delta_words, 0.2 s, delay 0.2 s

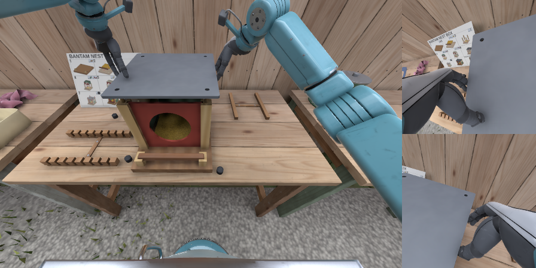R 60 223 507, -45 89 -1, 13 8 99, 61, tips 9 11 124, 21 86 125, 6 87 125. L -269 211 467, 24 94 -25, 63 -34 -70, 67, tips 15 -6 124, 24 -88 126, 7 -88 125. Base. Head 0 48. Camera 532, 0 74 67, 100 0 0

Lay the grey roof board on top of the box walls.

R left 7 down 4 near 1 ccw 1 open 4t506497501i502500500m500500500 L right 7 down 4 away 1 cw 1 close 15t500500500i502512500m500500500
